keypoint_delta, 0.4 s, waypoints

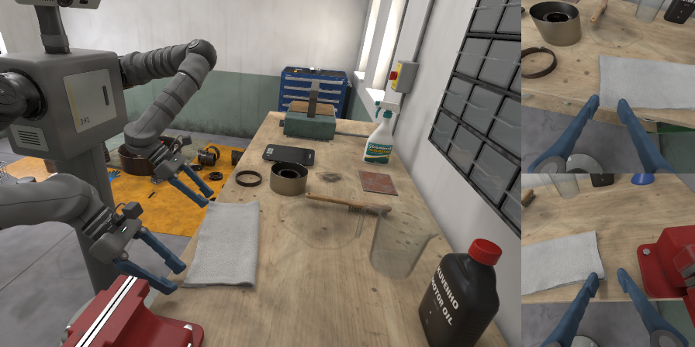R -155 481 426, 73 68 -7, -9 0 -100, 38. L -140 481 733, 72 69 -10, -13 -1 -99, 38. Camera 520, 3 47 88, 100 -6 0

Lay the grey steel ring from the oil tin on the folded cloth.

R501470489500501519496502482 L502471508498502485502501521
